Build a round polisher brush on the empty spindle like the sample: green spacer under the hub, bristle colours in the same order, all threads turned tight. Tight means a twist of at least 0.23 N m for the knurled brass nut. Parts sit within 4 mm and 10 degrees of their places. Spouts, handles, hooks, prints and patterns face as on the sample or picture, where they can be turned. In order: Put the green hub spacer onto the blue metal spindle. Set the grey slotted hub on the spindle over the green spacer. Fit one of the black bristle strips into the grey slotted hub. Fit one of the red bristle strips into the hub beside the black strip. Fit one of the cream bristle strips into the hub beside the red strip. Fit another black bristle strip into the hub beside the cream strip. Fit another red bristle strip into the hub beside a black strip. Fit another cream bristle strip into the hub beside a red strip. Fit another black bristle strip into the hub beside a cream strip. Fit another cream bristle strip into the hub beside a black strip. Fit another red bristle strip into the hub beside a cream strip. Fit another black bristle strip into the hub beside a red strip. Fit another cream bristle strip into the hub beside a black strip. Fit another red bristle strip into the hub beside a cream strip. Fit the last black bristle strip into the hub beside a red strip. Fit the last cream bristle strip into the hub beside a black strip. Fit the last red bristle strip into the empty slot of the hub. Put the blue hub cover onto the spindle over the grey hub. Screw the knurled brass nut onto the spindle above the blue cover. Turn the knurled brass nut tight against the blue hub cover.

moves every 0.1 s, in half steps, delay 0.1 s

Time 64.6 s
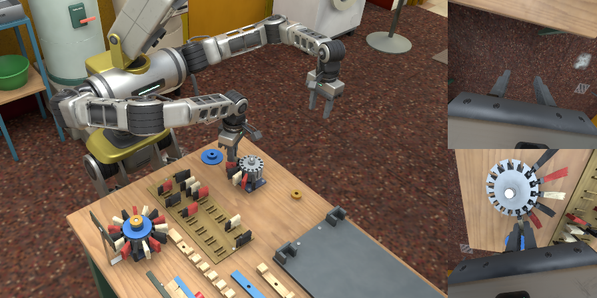C542 R511736502500600500456500410008e456661459 L580709531500600499438500579049e547669594

R500500500500500500507
hold
hold
R500498500
R500486500
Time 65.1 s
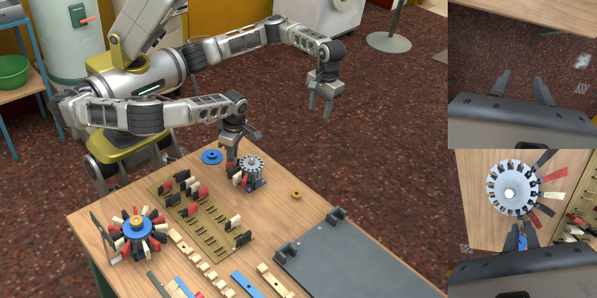C542 R511736502500600500456500410015e456661459 L580709531500600499438500579049e547669594

R500472500
R494450498500496500500
R483436496500490500503
R458452490500472500500
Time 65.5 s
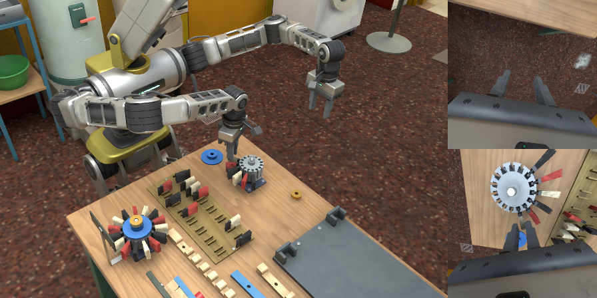C542 R510728502500600500458500409016e453657458 L580709531500600499438500579049e547669594

R432482482500452500500
R409512476500436500500
R399530474502430501500
R393540475501426503500
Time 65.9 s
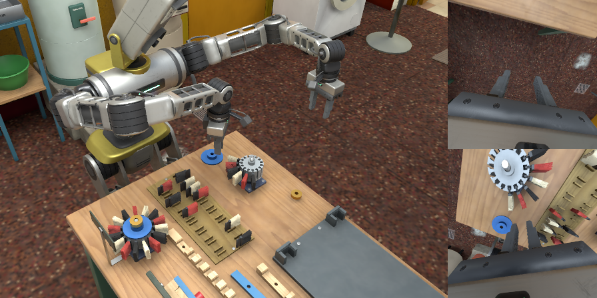C542 R495726498501600500494500400018e443656446 L580709531500600499438500579049e547669594

R396540474499428502500
R407540477500436500500
R422540483500448500500e456514465
R452534489499466502500
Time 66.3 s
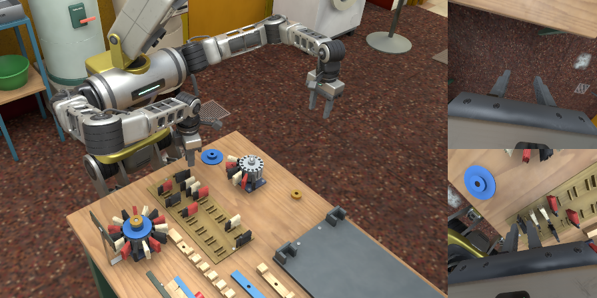C542 R474734493501600500542500409018e432660436 L580709531500600499438500579049e547669594

R479526495501484503500
R494516498
R498506499500500500500
hold
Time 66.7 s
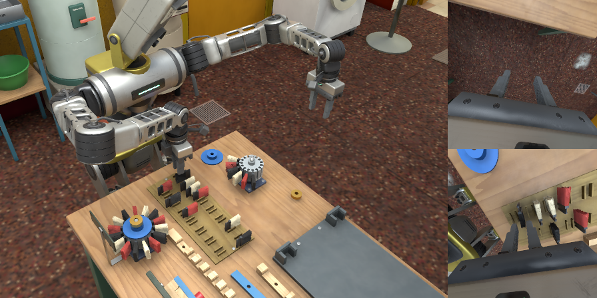C542 R469739492500600500552500415018e431661435 L580709531500600499438500579049e547669594

hold
R502512501500498500500
R502524501
R500532500
